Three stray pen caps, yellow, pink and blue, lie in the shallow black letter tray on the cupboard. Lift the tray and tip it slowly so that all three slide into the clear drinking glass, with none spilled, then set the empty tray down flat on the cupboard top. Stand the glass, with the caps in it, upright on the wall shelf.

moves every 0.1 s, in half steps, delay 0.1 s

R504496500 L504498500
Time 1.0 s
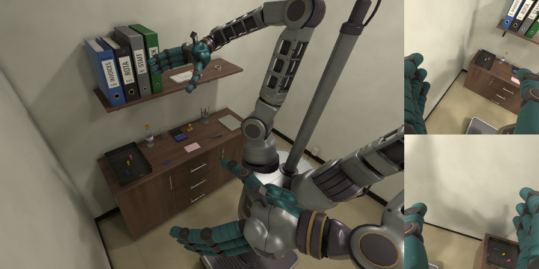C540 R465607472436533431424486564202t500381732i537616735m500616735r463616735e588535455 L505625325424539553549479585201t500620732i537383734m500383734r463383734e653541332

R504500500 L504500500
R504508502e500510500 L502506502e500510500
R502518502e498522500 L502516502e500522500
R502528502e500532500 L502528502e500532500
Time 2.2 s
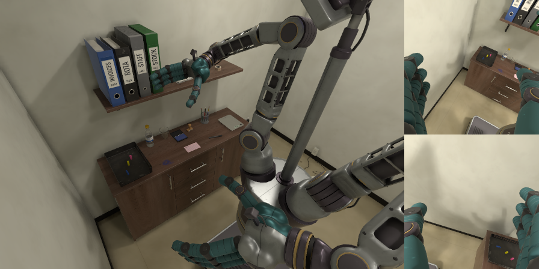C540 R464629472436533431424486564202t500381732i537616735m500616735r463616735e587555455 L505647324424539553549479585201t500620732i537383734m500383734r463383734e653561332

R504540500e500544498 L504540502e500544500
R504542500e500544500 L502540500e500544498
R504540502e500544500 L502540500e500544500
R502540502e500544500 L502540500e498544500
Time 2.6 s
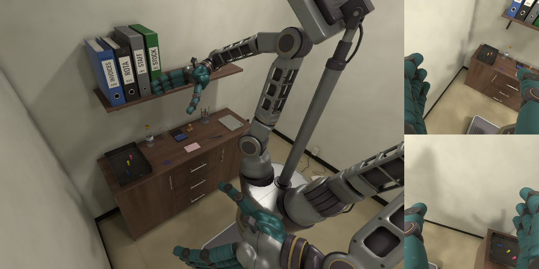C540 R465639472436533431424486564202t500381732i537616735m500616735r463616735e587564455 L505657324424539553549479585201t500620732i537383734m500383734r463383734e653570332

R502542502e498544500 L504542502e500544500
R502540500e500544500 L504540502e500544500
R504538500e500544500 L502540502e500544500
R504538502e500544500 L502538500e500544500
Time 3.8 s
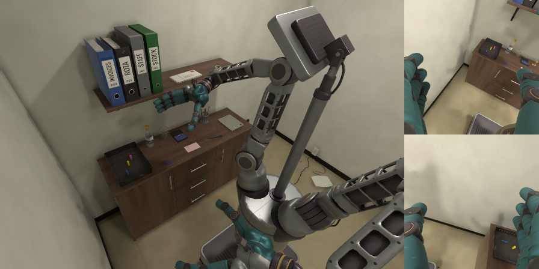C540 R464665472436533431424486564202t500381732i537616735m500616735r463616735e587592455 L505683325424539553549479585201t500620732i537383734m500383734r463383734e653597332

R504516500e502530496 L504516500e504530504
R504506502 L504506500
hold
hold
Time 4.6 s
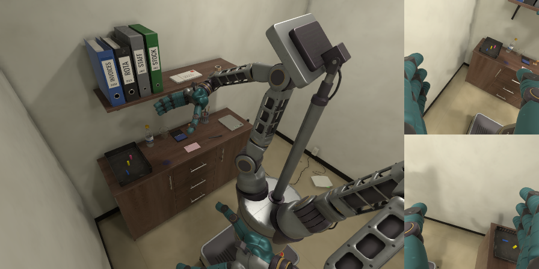C540 R465668473436534432425487565202t500381732i537616735m500616735r463616735e587595454 L504686324425540553548479585201t500619732i537384735m500384735r463384735e653601332

R483552532500514480500t500511500i500489500m500488500r500488500 L466560507495500484500t500488500i500512500m500512500r500512500
R478568540500518474500t500511500i500489500m500489500r500489500 L459576508492500481500t500489500i500511500m500511500r500511500
R476578548501520470500t500509499i500489499m500489499r500489499 L453590510488500479500t500492500i500511500m500511500r500511500
R479582552503522468500t500507499i500489499m500489499r500489499 L451594510486500479500t500493500i500511500m500511500r500511500
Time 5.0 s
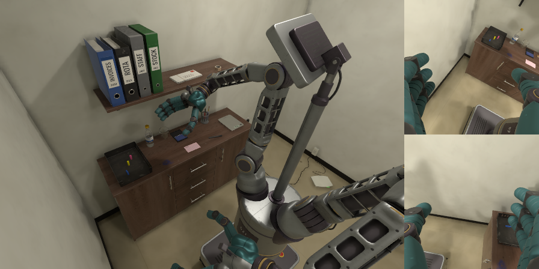C540 R459685482436547439433503574175t500395732i537599735m500599735r463599735e580595457 L494705326432553551546477586176t500605732i537400735m500400735r463400735e641601324

R483582556503524468500t500506500i500489500m500489500r500489500e454496506 L449592513486498479500t500494500i500511500m500511500r500511500
R485584556503526470500t500506500i500488500m500488500r500488500e454498506 L449592515484498479500t500493500i500511500m500511500r500511500
R487584559505526469500t500508500i500487500m500487500r500487500 L447590517482498482500t500493500i500511500m500511500r500511500
R491584561507526469500t500509500i500488500m500488500r500488500 L446588521481498486500t500492500i500511500m500511500r500511500
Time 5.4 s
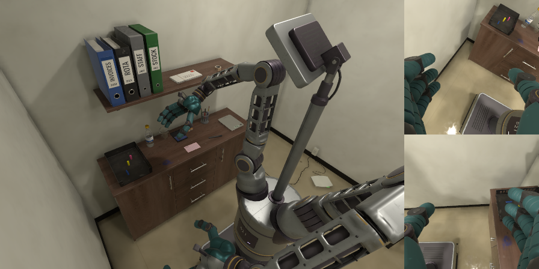C540 R456704494439562450448516584152t500403732i537584734m500584734r463584734e570594460 L483725329441567545544479587154t500597733i537414735m500414735r463414735e624603316

R494580563507528471500t500509500i500495500m500495500r500495500 L444586523479498488500t500491499i500511500m500511500r500511500
R496580567510530473500t500509499i500495500m500495500r500495500 L442586527479500490500t500491499i500504500m500504500r500504500
R498580568510530473500t500510500i500496500 L439582532479500494500t500491499i500504500m500504500r500504500
R498578568510530475500t500511500 L435578536480500496500t500490500
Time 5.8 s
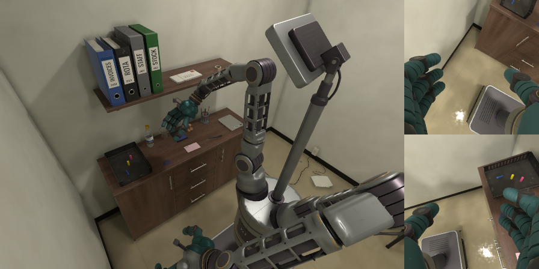C540 R455722509444575464469521593136t500414732i537578734m500578734r463578734e561595465 L470744335447577537544488589136t500586732i537422735m500422735r463422735e605607312

R500576572512530477500t500506500i500496500m500495500r500495500 L434574544482500500500t500499500
R503576574514530477500t500500499i500499500m500499500r500499500 L434568548482500502500t500490501i500507500m500507500r500507500
R505574576514532479500t500503500 L435564554482500506500t500497500i500501500m500501500r500501500
R503570578514532481500t500508500i500496500m500497500r500497500 L435560562485502507500t500492500i500503500m500503500r500503500
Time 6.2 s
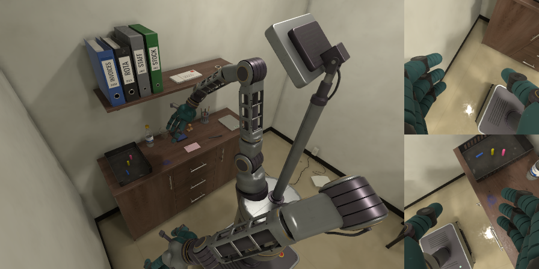C540 R455739525452586481493518598129t500418732i537576734m500576734r463576734e553597470 L455759345448580529545498589125t500580732i537426735m500426735r463426735e584612315

R503568582515534483500t500503500i500501500m500501500r500501500 L438556568487504507500t500499500i500497500m500497500r500497500
R503566582517534484500 L438550572489504509500
R502562584519534488500 L441546580491504513500t500501500
R500560586519534490500 L445542585493504515500
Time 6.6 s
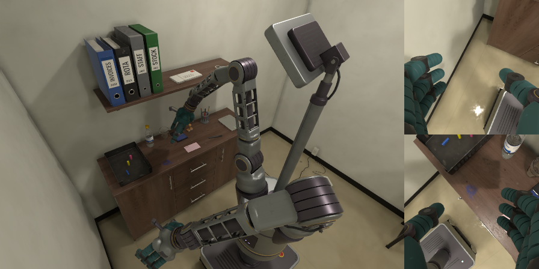C540 R455752541459591497515510598127t500421732i537576734m500576734r463576734e545600477 L443769358445580525548506587127t500579732i537424735m500424735r463424735e566619319

R498558589519534492500 L452538589495504514500
R496556591522534496500 L454536592499506514500
R490552589522534500500 L459534598501508514500
R484548590522534504500 L465530598503508514500
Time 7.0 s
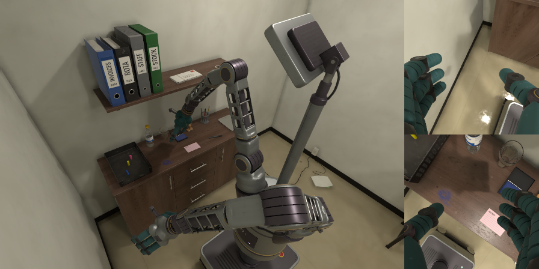C540 R453767563465591520541495591127t500421732i537577734m500576734r463576734e536605486 L432779380439575526551513585127t500579732i537424735m500424735r463424735e551630319

R476544587523532510500 L471526599503506516500
R471542583523530514500 L475524599505506516500
R465538575522530518500 L481522602507508513500
R456534566520528524500e450546549 L483522606509510513500
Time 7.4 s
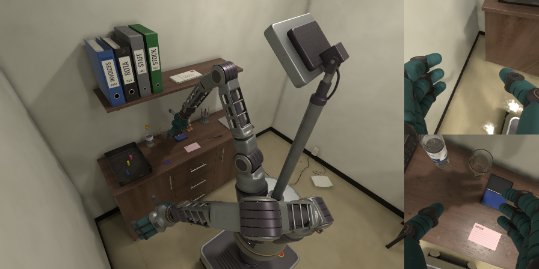C540 R446776580464584540560488579127t500421732i537577734m500576734r463576734e526613495 L426784401434569530554516583127t500579732i537423735m500423735r463423735e539643319

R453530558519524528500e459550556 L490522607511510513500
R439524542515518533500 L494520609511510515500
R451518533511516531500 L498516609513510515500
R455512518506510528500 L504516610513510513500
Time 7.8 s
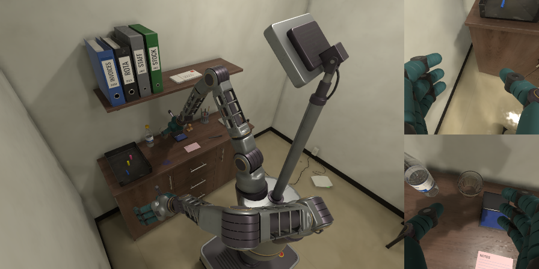C540 R436782589456573552571494570127t500421732i537577734m500577734r463577734e519622505 L424788421431562537557515580127t500579732i537423735m500423735r463423735e528659319

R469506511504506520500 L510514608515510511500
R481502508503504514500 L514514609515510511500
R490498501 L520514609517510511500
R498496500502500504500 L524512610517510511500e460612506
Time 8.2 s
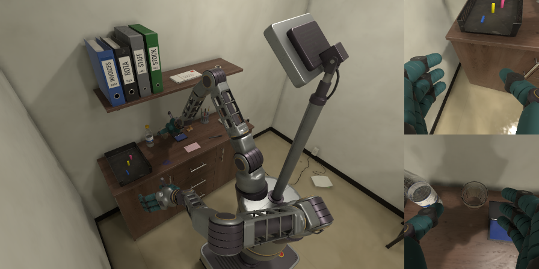C540 R430783591451568555574500567127t500421732i537577734m500577734r463577734e517626510 L426792444430554547561512578127t500579732i537423735m500423735r463423735e519675323

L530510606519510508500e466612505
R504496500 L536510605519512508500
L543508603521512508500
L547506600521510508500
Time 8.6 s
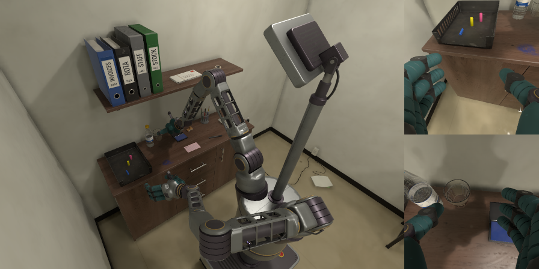C540 R430783591450567555574500567127t500421732i537577734m500577734r463577734e517627510 L433795469431543558566505575127t500579732i537423735m500423735r463423735e513695326

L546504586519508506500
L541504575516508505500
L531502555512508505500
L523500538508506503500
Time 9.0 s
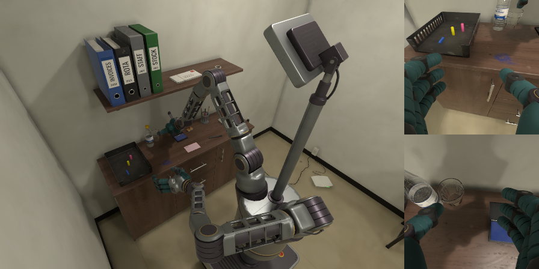C540 R430783591450567555574500567127t500421732i537577734m500577734r463577734e517627510 L439796482432536564569501572127t500579732i537423735m500423735r463423735e510710330

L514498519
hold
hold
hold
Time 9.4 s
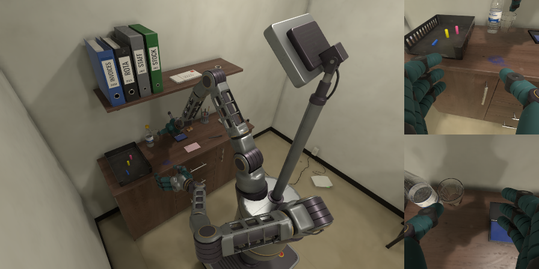C540 R430783591450567555574500567127t500421732i537577734m500577734r463577734e517627510 L441796485433535566570500571127t500579732i537423735m500423735r463423735e510713330

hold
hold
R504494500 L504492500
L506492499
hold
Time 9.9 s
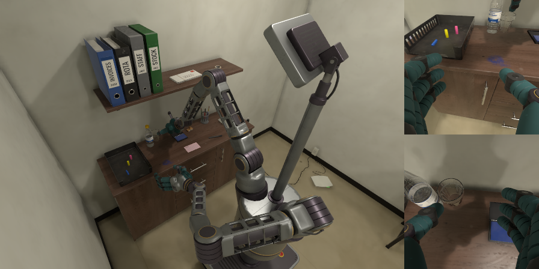C540 R430783591450567555574500567127t500421732i537577734m500577734r463577734e518626510 L441796485433535566570500571127t500579732i537423735m500423735r463423735e510713330

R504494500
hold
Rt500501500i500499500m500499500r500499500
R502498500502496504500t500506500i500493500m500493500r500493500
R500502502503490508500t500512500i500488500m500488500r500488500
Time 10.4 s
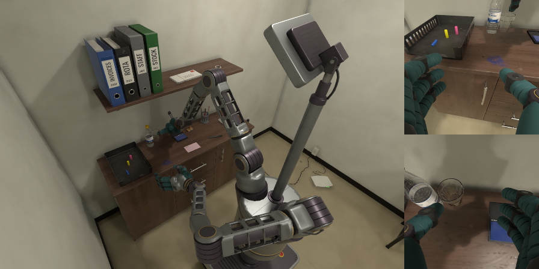C540 R430783591449566555573500568125t500422732i537575734m500575734r463575734e518627510 L441796485433535566570500571127t500579732i537423735m500423735r463423735e510713330

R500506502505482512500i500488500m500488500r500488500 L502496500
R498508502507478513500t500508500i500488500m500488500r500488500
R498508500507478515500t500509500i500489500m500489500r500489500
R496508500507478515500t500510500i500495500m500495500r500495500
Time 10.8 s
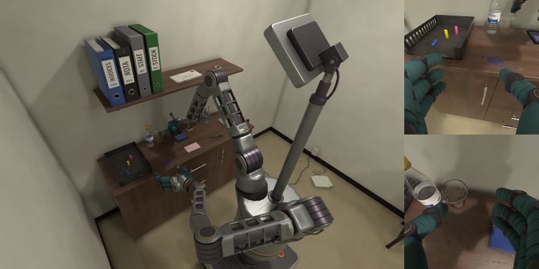C540 R429785591436558550562502578095t500435732i537558734m500558734r463558734e522631518 L441796485433535566570500571127t500579732i537423735m500423735r463423735e510713330

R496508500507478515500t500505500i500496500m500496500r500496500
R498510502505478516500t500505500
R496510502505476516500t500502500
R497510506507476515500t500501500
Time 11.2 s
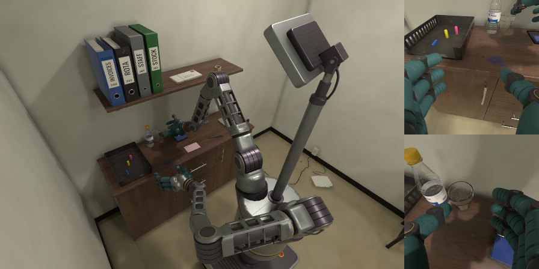C540 R427787591425550542551504586088t500440732i537556734m500556734r463556734e526639528 L441795485433535566570500571127t500579732i537423735m500423735r463423735e510713330

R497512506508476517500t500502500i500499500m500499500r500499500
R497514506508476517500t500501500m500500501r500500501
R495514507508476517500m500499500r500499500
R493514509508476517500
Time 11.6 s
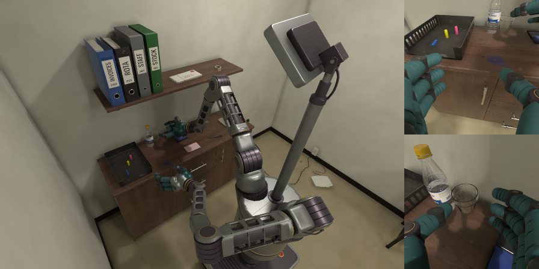C540 R425791592412538529532504595086t500441732i537556734m500556735r463556735e530651539 L441795485433535566570500571127t500579732i537423735m500423735r463423735e510713330

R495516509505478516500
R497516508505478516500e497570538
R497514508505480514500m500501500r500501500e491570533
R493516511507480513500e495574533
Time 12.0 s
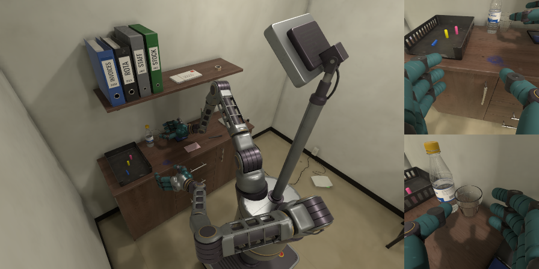C540 R423794594405528515516503599086t500441732i537556734m500555735r463555735e531664547 L441795485433535566570500571127t500579732i537423735m500423735r463423735e510712330

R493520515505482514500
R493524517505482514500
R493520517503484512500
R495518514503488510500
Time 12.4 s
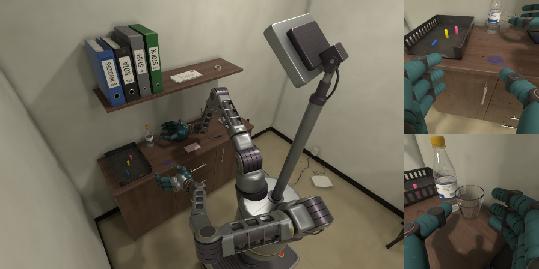C540 R421799597402519502502501600087t500441732i537556734m500556735r463556735e532679553 L441796485433535566570500571127t500579732i537423735m500423735r463423735e510713330

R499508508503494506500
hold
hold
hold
